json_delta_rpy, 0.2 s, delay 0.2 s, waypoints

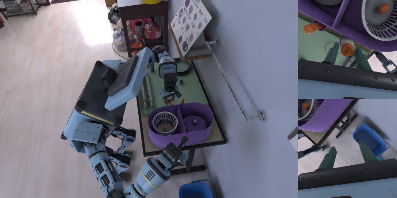R 524 -257 967, 12 35 -93, 95 -32 0, 60. L 450 143 915, 0 0 -100, -85 -53 1, 43. Base. Camera 511 -683 1959, -15 62 -77, 99 14 -7

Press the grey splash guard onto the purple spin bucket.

{"right": {"position": {"x": 0.5, "y": 0.4, "z": 0.2}, "rotation": {"roll": 0.1, "pitch": 0.3, "yaw": -0.2}}, "left": {"position": {"x": -0.4, "y": 4.9, "z": 35.6}, "rotation": {"roll": -0.5, "pitch": 0.0, "yaw": -0.1}}, "base": {"forward": -0.5, "left": -0.1, "turn_left": 0.0}}
